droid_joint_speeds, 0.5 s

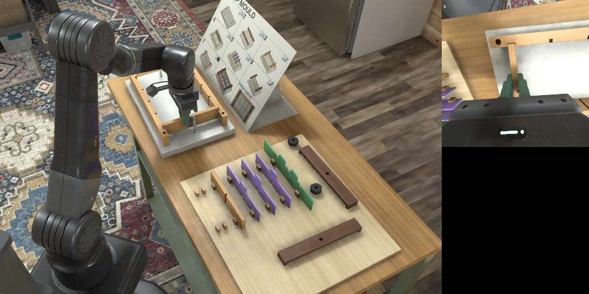R joints 5 36 86 -1 58 43, 536 -113 75, 0 0 -100, 74 68 0, 11. Torso joints 348. Base. Camera -395 -523 1084, 63 20 -75, 30 -96 -1

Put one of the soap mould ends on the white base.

[0.00, 0.04, 0.02, 0.00, -0.06, 0.00, 1.00, 0.000, 0.000, 0.000, 0.000]
